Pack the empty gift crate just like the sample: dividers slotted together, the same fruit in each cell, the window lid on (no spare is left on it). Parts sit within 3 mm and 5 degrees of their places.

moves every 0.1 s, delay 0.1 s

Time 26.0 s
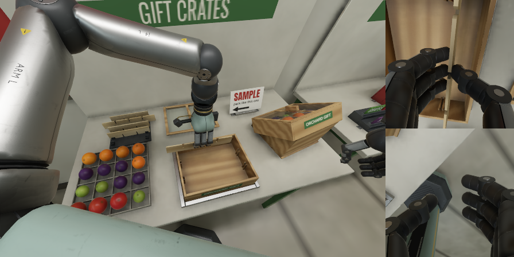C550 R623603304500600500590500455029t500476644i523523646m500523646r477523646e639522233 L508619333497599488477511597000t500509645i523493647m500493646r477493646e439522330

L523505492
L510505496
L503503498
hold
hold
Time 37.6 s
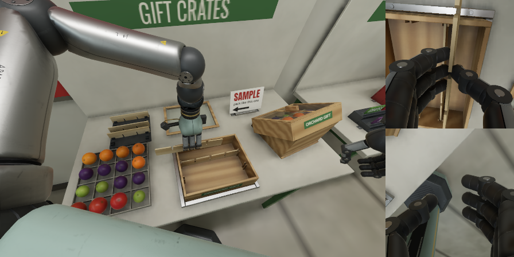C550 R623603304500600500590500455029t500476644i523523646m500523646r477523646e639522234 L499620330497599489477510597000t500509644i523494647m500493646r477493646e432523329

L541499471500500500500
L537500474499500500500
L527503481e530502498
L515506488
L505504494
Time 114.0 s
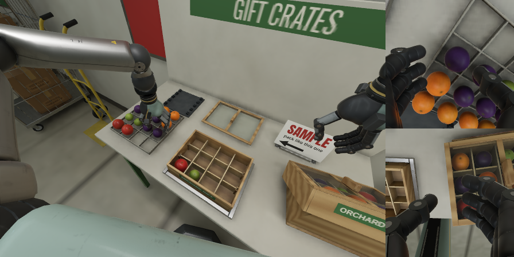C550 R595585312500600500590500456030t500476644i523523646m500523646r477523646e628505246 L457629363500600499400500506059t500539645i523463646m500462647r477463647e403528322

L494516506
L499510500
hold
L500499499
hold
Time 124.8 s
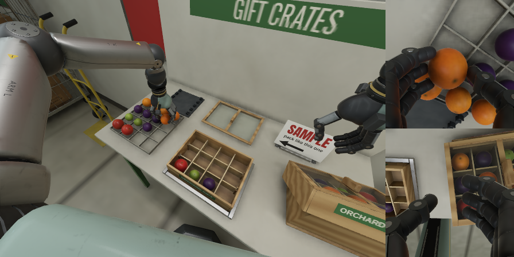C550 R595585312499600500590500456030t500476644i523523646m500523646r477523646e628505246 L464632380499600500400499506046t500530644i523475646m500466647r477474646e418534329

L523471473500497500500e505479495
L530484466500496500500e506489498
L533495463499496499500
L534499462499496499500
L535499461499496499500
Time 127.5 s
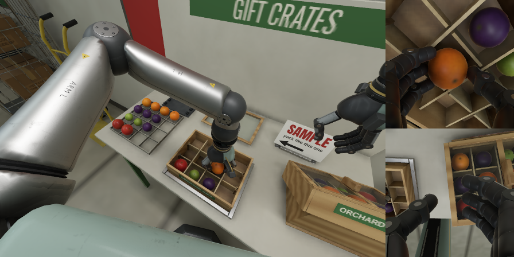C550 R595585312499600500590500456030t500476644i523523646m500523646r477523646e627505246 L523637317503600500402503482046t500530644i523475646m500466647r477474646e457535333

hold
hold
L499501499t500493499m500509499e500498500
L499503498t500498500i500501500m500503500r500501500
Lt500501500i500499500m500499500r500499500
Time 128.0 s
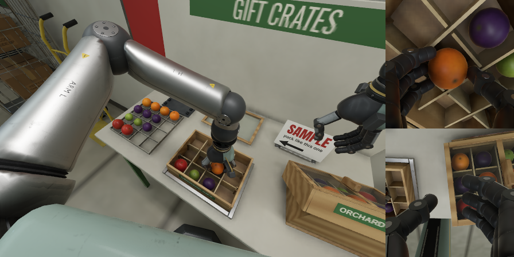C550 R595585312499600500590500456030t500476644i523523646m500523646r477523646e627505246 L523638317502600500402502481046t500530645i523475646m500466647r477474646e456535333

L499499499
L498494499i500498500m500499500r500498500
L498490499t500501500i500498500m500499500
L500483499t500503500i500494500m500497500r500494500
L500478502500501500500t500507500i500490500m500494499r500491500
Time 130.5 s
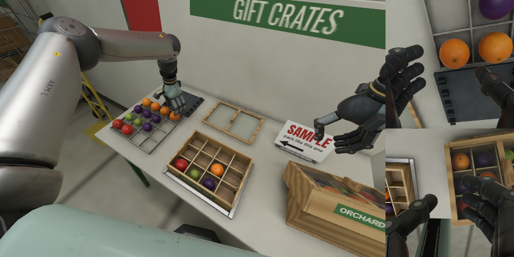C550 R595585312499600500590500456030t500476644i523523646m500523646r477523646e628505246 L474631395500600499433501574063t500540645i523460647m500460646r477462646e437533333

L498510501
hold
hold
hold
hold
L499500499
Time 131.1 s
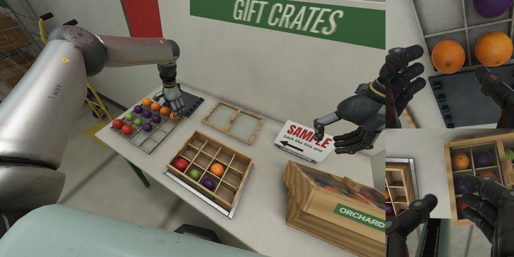C550 R595585312499600500590500456030t500476644i523523646m500523646r477523646e628505246 L473634396500600499433500574063t500540645i523460647m500460646r477462646e438537334

hold
L499500498
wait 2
L500512498500501501500t500498500i500502500m500502500r500502500
L500524498t500495500i500505500m500505500r500505500e507522504
L500522498t500491500i500509500m500508500r500509500e504521503
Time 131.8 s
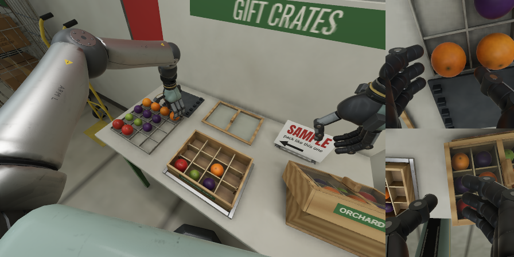C550 R595585312499600500590500456030t500476644i523523646m500523646r477523646e628505246 L473639396499600499434500575061t500540645i523461647m500461646r477462646e439538334

L499513499t500489500i500511500m500511500r500510500e502514502
L499505499t500495500i500505500m500505500r500505500e504507501
Lt500501500i500505500m500499500r500504500
Lt500497500i500501500m500502500r500501500
Lt500492498i500503499m500505499r500502499
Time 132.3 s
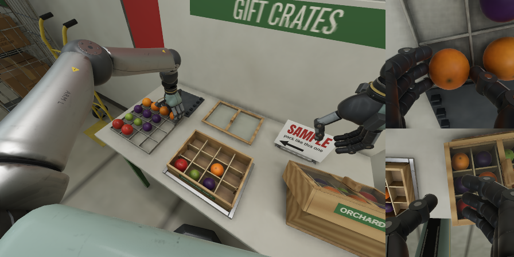C550 R595584312499600500590500456030t500476644i523523646m500523646r477523646e628505246 L473643396499600500434500575050t500534645i523471647m500466647r477472646e439544335

L499499499t500488498i500504499m500507499r500503499
L499496498
L499487498t500490498i500504499m500510499r500504500
L499477499m500511498r500505499
L500465497t500490498m500512498
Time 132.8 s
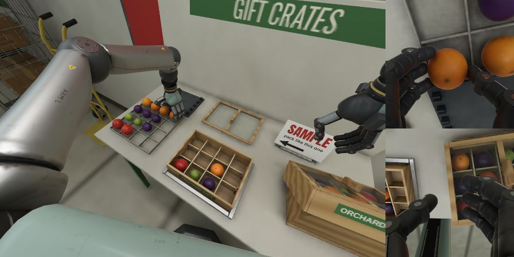C550 R595584312499600500590500456030t500476644i523523646m500523646r477523646e628505246 L473640395499600500434500575046t500530644i523475646m500466647r477473646e438542335

L502457493500501500500i500502500m500512498r500505499
L508462481500504500500e495472494
L515473467499507500500e491475493
L520485458499509500500e489484494
L522494455499510500500e491492496
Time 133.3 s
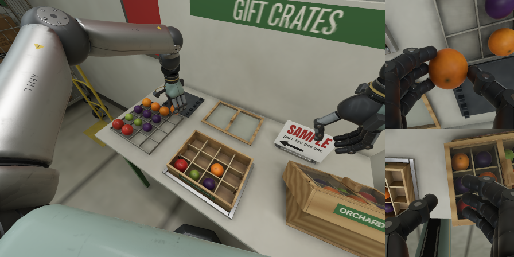C550 R595585312499600500590500456030t500476644i523523646m500523646r477523646e628505246 L478623386499600499440500580046t500530645i523476646m500467647r477474646e434529332

L523498454499510499500e494496498
L524499453499510499500e497496498
L524500453499510499500e502496499
L523499453499510499500
L523498453499510499500
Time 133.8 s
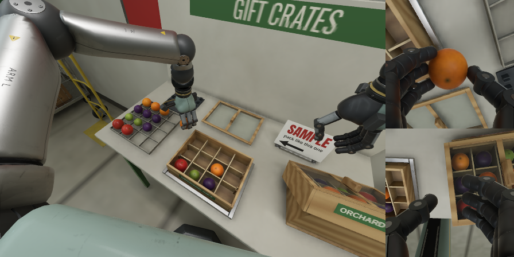C550 R595585312499600500590500456030t500476644i523523646m500523646r477523646e628505246 L492622360500600499456501590046t500530645i523476646m500467647r477474646e430525330

L523499454498510500500
L523500454498510500500
L523501454499509499500
L520507459499508499500e518502502
L517515466499507500500
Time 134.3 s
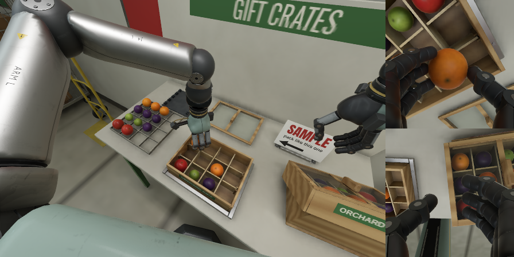C550 R595585312499600500590500456030t500476644i523523646m500523646r477523646e627505246 L505623336500600497473503596046t500530645i523476646m500467647r477474646e435524330

L511523478499505500500
L505527489
L500525496
L498520499
L498511499
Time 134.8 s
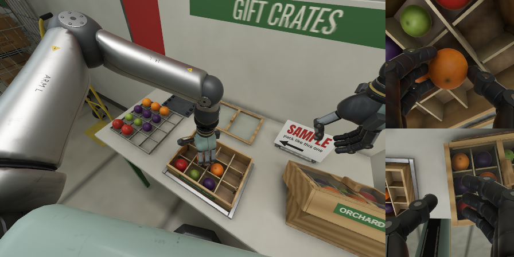C550 R595585312499600500590500456030t500476644i523523646m500523646r477523646e627505246 L509636328499600496479504598046t500530645i523476646m500467647r477474646e443531333

hold
hold
hold
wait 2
L499499500
hold
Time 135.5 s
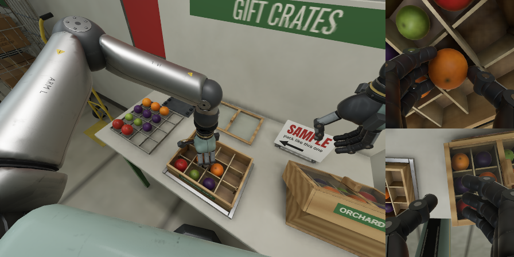C550 R595585312499600500590500456030t500476644i523523646m500523646r477523646e627505246 L509637328499600496479504598046t500530645i523476646m500467647r477474646e443533333

hold
L498501498t500492499m500509499r500502500
L498503497501501500500t500497500i500501500m500503500r500501500
Lt500501500i500499500m500499500r500499500
L498500498
L498496499t500501500i500499500m500499500r500499500
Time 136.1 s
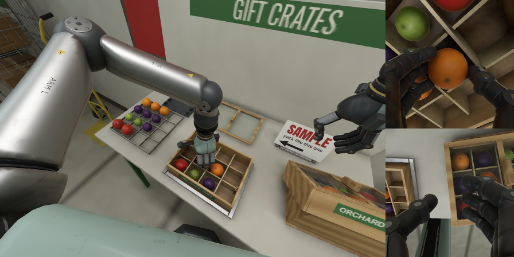C550 R595585312499600500590500456030t500476644i523523646m500523646r477523646e627505246 L509638327499600497480503598048t500531645i523476646m500465647r477473646e444533334

L499491499t500501500i500498500
L499483498t500503500i500496500m500497500r500496500
L497478498t500507500i500489500m500494500r500491500e495485496
L487477505500498500500t500507500i500489500r500491500e484484495
L475481513501496500500m500497499e472488495
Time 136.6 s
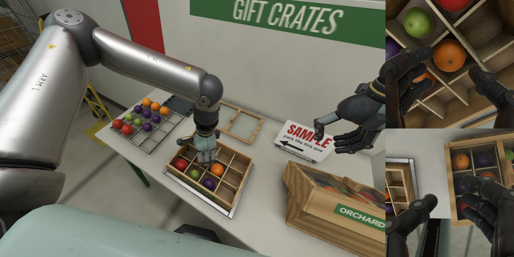C550 R595585312499600500590500456030t500476644i523523646m500523646r477523646e627505246 L509632327499600497479503598054t500534645i523471646m500462647r477469646e442529332

L464489521501494499500m500500499e464495495
L458496527501493500500i500498501m500502500e461500495
L456499529501492500500m500502500r500499500e462502493
L456500529501492500500m500502500e464502491
L457499528501493500500
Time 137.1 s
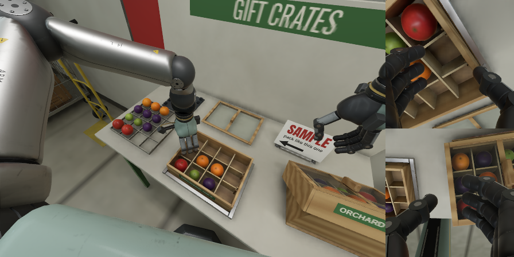C550 R595585312499600500590500456030t500476644i523523646m500523646r477523646e628505246 L490626339500600498468502595060t500539645i523462647m500461647r477463646e423526329

L457499528502493500500
L456499528502492501500
L457500528502492501500
L457500529502492500500e478502490
L457499529501493500500
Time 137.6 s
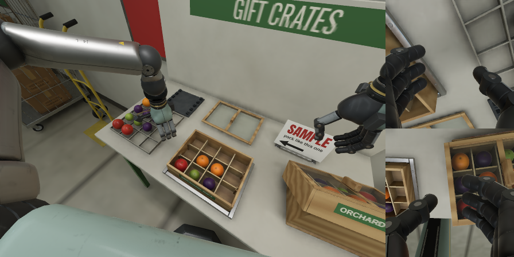C550 R595584312499600500590500456030t500476644i523523646m500523646r477523646e628505246 L467626355500600501455499589059t500539645i523462647m500462646r477463646e405528323

L457499528501493501500
L457500527502492501500
L458499528502492500500
L458499528502493500500
L457499528502493501500e496503498
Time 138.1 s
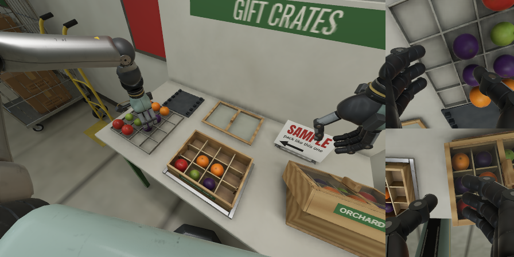C550 R595585312499600500590500456030t500476644i523523646m500523646r477523646e628505246 L443627371500600503443498582059t500539645i523462647m500462646r477463646e396531318

L458499528502492501500e500501500
L458499528502492501500e502502502
L459500527502493501500e505504505
L462506525501493501500
L468512520501494501500
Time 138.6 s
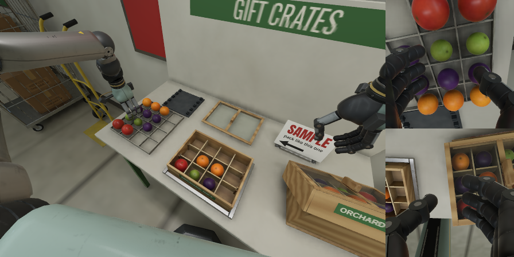C550 R595585312500600500590500456030t500476644i523523646m500523646r477523646e628505246 L420627387499600505432495573059t500539645i523462647m500462646r477463646e394532317

L481515512e504516507
L492516504501499500500e501517505
L498510500501499500500
hold
hold
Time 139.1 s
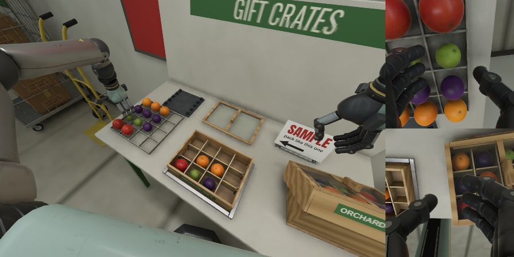C550 R595584312500600500590500456030t500476644i523523646m500523646r477523646e628505246 L410634393498600506428495569059t500539645i523462647m500462646r477463646e396539320

hold
hold
hold
L501499498
L502499498
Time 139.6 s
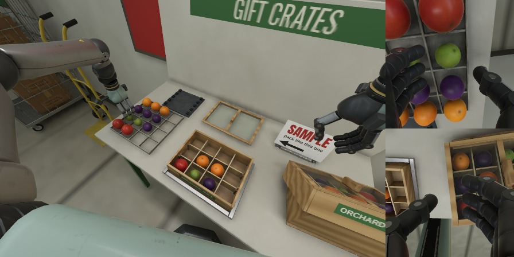C550 R595584312500600500590500456030t500476644i523523646m500523646r477523646e628505246 L410634393498600506428494569059t500539645i523462647m500462646r477463646e396539320

hold
hold
hold
L500516500t500496500i500504499m500503500r500503500
L500531501t500493500i500507499m500507500r500507500e506523508
L500529501t500490500i500510500m500510500r500510500
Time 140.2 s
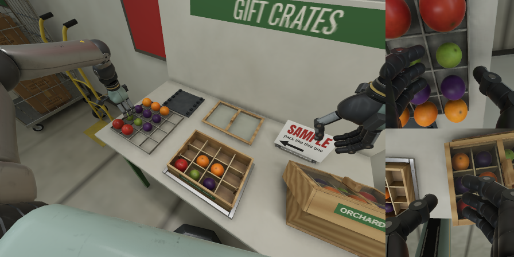C550 R595584312500600500590500456030t500476644i523523646m500523646r477523646e628505246 L411637393498600506428494569059t500538645i523463647m500462646r477463646e396540321

L499516501t500488500i500511500m500511500r500511500
L500506499t500495500i500503500m500504500r500503500
Lt500496499i500502500m500502500r500501500
L500499498t500493498i500502499m500504499r500502500
Lt500490497i500504499m500506499r500505499
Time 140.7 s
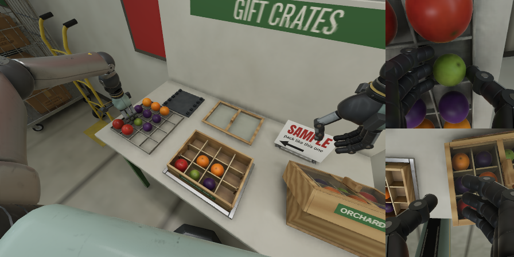C550 R595584312500600500590500456030t500476644i523523646m500523646r477523646e628505246 L411645394498600506428494569040t500529645i523473646m500471647r477473646e397546322

Li500504499r500504499
Lt500491498i500504500m500509499r500504500
L500498499m500510498r500503500
L500495499i500503500m500511498
L500486499m500513497r500502499
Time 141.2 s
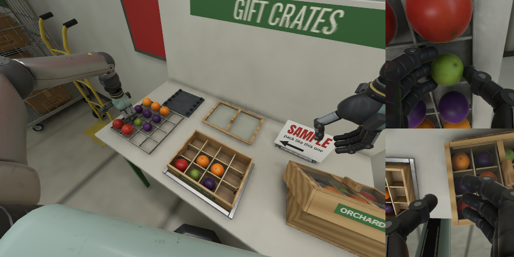C550 R595584312500600500590500456030t500476644i523523646m500523646r477523646e628505246 L411645394498600506428494569037t500525644i523478646m500470647r477478646e397546322

L501476498t500492498
L503462497
L508455495500501500500e502476497
L522461488499503500500
L537474480499504500500
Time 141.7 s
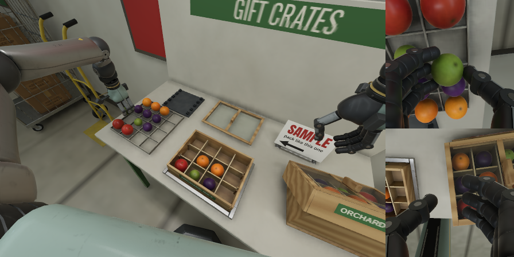C550 R595584312500600500590500456030t500476644i523523646m500523646r477523646e628505246 L412631393498600507428494569037t500525644i523480646m500470647r477480645e395538319

L546488476499504500500
L548496475499505500500
L549499474498505500500e511496506
L549499474498505499500e514496508
L550499474499505499500e518493509
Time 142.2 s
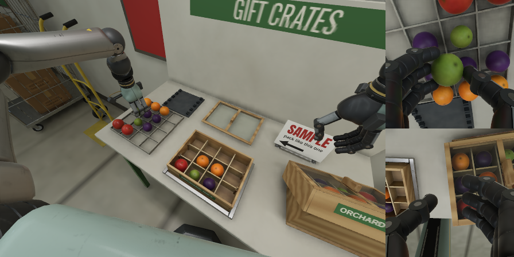C550 R595585312500600500590500456030t500476644i523523646m500523646r477523646e628505246 L436624381498600505434495575037t500525644i523480646m500470647r477480645e397533319

L550499473499505499500e520491509
L549499473498505499500
L549499474498505499500e526493511
L548500475499505499500e530489510
L548498475499505499500e531491510
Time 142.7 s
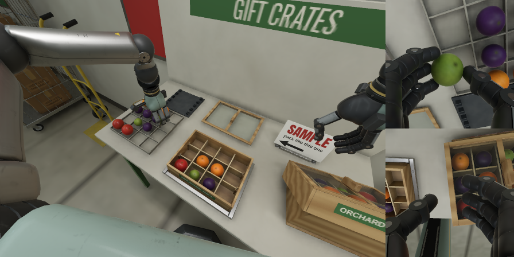C550 R595585312500600500590500456030t500476644i523523646m500523646r477523646e628505246 L463624367500600502441498581037t500525644i523480646m500470647r477480645e407529324

L549499473498505499500e533496511
L548499474499505499500
L548499474499506500500
L549499474499506500500i500501500m500514497
L548500474498505499500
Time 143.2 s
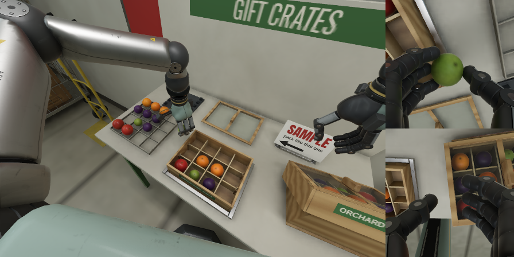C550 R595585312500600500590500456030t500476644i523523646m500523646r477523646e628505246 L490624354500600501450499587037t500525644i523480646m500470647r477480645e425526329

L548499474498505499500
L548498474499505499500e544499501
L548500474499505499500e546500499
L546502475499505500500e545504498
L543506476499504500500e543508497
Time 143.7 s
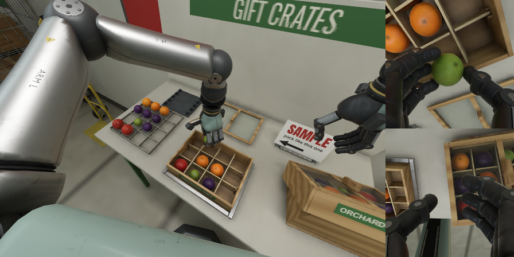C550 R595585312499600500590500456030t500476644i523523646m500523646r477523646e627505246 L517624340500600498458502591036t500525644i523481645m500471647r477480645e449527331

L532516482499503499500e533513498
L519525489499502499500e522517500
L508526495
L501521498
L498512499
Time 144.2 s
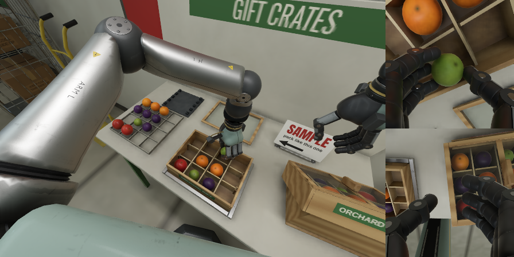C550 R595585312499600500590500456030t500476644i523523646m500523646r477523646e627505246 L533634333500600497463503593036t500525644i523481645m500471647r477480645e464533331

hold
L499499499
hold
hold
hold
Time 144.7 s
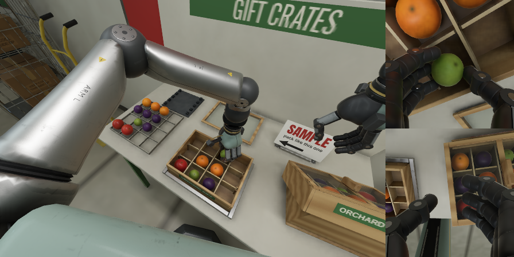C550 R595585312499600500590501456030t500476644i523523646m500523646r477523646e627505246 L533637333500600497463503593036t500525644i523481645m500471647r477480645e465536331

L498499500
L497499500
hold
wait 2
L499502498501501500500t500496499m500507498
L498504498t500501500m500501500
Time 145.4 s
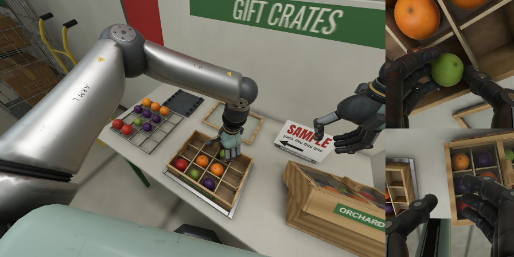C550 R595585312499600500590500456030t500476644i523523646m500523646r477523646e627505246 L532637333500600497463503593036t500525644i523481645m500471647r477480645e464536331

L498502498501500500500i500499500m500499500r500499500
L498498499
L498494499t500501500i500498500m500499500r500498500
L499490499i500498500m500499500r500498500
L500483498t500505500i500494500m500495500r500494500
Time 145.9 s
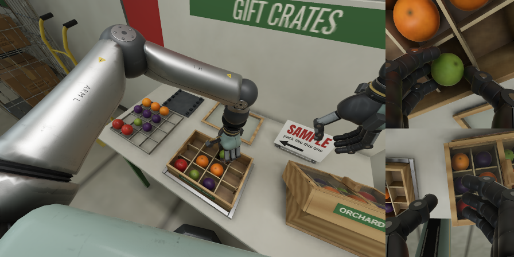C550 R595585312499600500590500456030t500476644i523523646m500523646r477523646e627505246 L532638332500600498464502593040t500527644i523480645m500469647r477479645e464536331

L497477498t500509500i500488501m500493500r500489501
L485478507t500511500i500486501m500492499r500487501
L471482518m500495499r500490501
L461490525500500500500i500494500m500499499e468489502
L457497529i500497500m500501500e466493502
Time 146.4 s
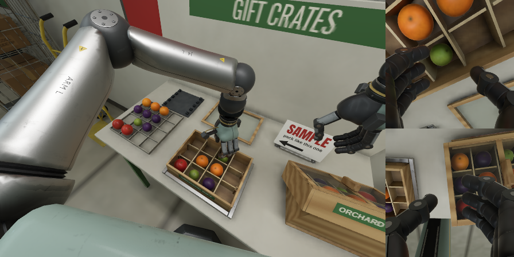C550 R595585312499600500590501456030t500476644i523523646m500523646r477523646e627505246 L526628336500600498464502593057t500536644i523466646m500461647r477466646e457530331

L456500531m500502500
L455499531501500501500r500499500
L456499530
L455499531
L455499530
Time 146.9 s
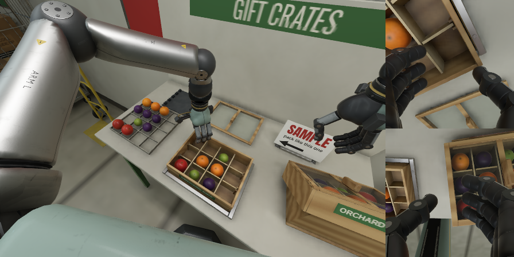C550 R595585312499600500590501456030t500476644i523523646m500523646r477523646e628505246 L503627353500600499464501593058t500538644i523464646m500462646r477464646e437528332

L454500530
L455500530e480499496
L456499531e482498495
L456499531501500501500e484500496
L456499530e486502497
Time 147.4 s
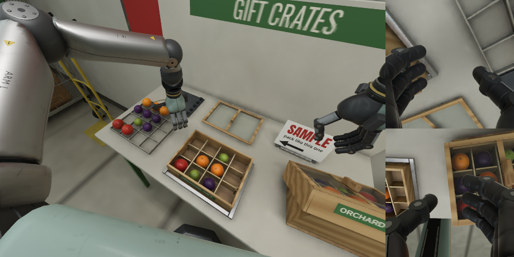C550 R595585312499600500590500456030t500476644i523523646m500523646r477523646e628505246 L479627370500600498464501593058t500538644i523464646m500462646r477463646e423527329

L456499531501500500500e489503498
L457501530e493504499
L460505527
L465510523501500501500
L478516514e499519505
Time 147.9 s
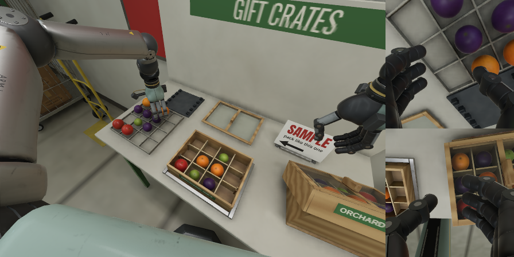C550 R595585312499600500590500456030t500476644i523523646m500523646r477523646e628505246 L455628386500600499464501593058t500538644i523463646m500462646r477463646e417529328

L491518505e500520505
L497512501
hold
hold
hold
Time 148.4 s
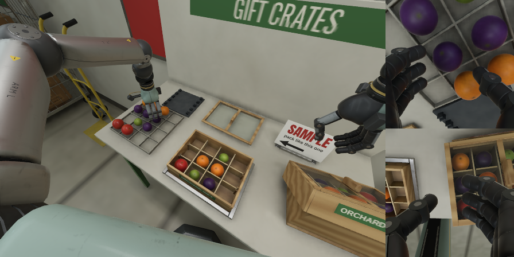C550 R595584312499600500590500456030t500476644i523523646m500523646r477523646e628505246 L449634391499600499464500593058t500538644i523463646m500462646r477463646e417535329

hold
hold
L500499498
L501499498
hold
hold
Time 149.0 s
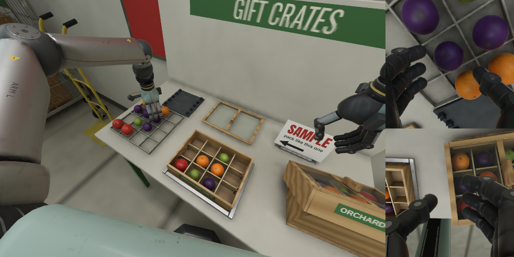C550 R595584312499600500590500456030t500476644i523523646m500523646r477523646e628505246 L449634390499600500464500593058t500538644i523463646m500462646r477463646e416535329

hold
L499514499500499500500t500497500i500503500m500503500r500503500
L499527498t500493500i500507500m500507500r500507500
L499524498500499499500t500490500i500510500m500510500r500510500e500520504
L500513500t500496500i500502500m500503500r500502500e498516502
L499506499t500496500i500502500m500502500r500501500
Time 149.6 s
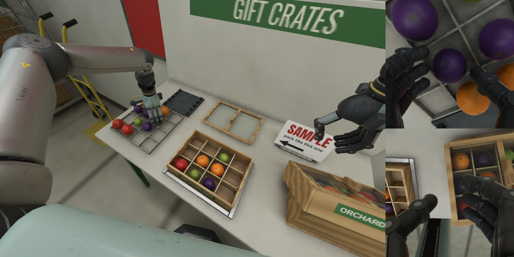C550 R595585312499600500590500456030t500476644i523523646m500523646r477523646e628505246 L449643390499600499463500593048t500533645i523469647m500468647r477469646e416541330

Lt500494499i500502500m500503500r500502500
Lt500490498i500505499m500506499r500505499
Lt500491498m500507499
L500498499t500491498i500505499m500510498r500505499
L500495499m500511498
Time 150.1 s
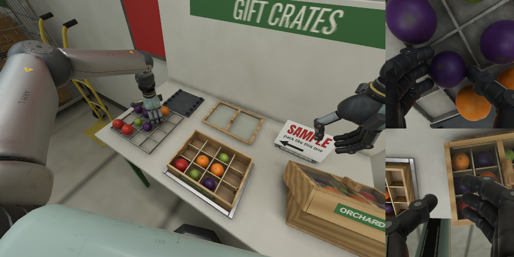C550 R595585312499600500590500456030t500476644i523523646m500523646r477523646e628505246 L449644390500600500463500593044t500529644i523474646m500467647r477473646e416543331

L500486499i500503500r500503500
L500476498t500491498i500502500m500512498r500503500
L501463497i500502500m500512498
L506455495m500512498e503473495
L519462485
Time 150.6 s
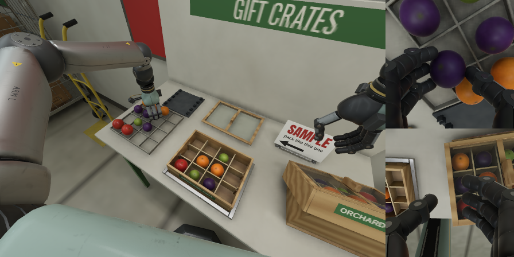C550 R595585312500600500590500456030t500476644i523523646m500523646r477523646e628505246 L449634390500600500463500593042t500528644i523478646m500468647r477476646e415537329

L532473475500499501500
L541487470
L544495468
L545499467499499500500e517495504
L544499467e521493504
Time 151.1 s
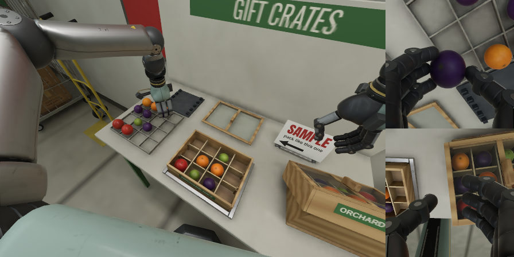C550 R595585312499600500590500456030t500476644i523523646m500523646r477523646e628505246 L467622378499600500462499592041t500528644i523478646m500468647r477477646e417529328

L544499467499499499500e522495504
L544499467e526495504
L544499467e530491503
L543499467500499500500e531494503
L543499468e532499503
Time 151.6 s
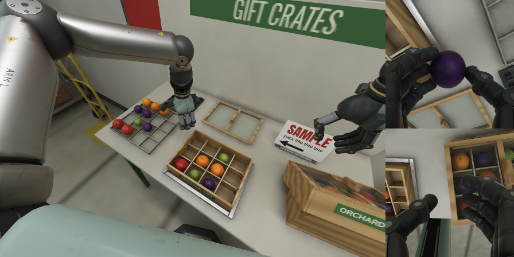C550 R595585312500600500590500456030t500476644i523523646m500523646r477523646e628505246 L492623360499600499460500592041t500528644i523478646m500468647r477477646e430525330

L543500468499499499500e533503503
L541504469499499499500e533506503
L537510472e533508502
L524520481
L512527489
